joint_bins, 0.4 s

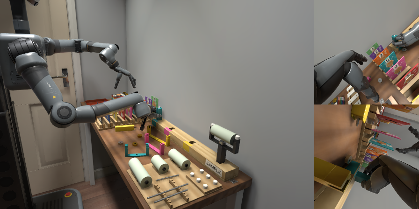R joints 17 29 -12 86 88 -42 -135, 688 -185 71, 91 17 -37, -17 99 2, 16, tips 17 31 123, 25 64 125, 6 63 124, -14 43 56. L joints 77 58 -72 105 -122 68 -116, 558 47 206, 0 0 -100, -99 12 0, 96, tips 17 13 122, 29 -106 123, 6 -107 125, -18 -107 121. Torso joints 691. Base. Camera 201 -1204 476, 41 87 -29, 91 -42 2

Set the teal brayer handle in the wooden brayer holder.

129 125 130 122 133 127 117 3 128 128 128 128 128 128 128 128 128 128 128 128 128 128 128 127 128 128 128 255 128 128 128 128 128 128 128 128 128 128 128 128 128 128 128 128
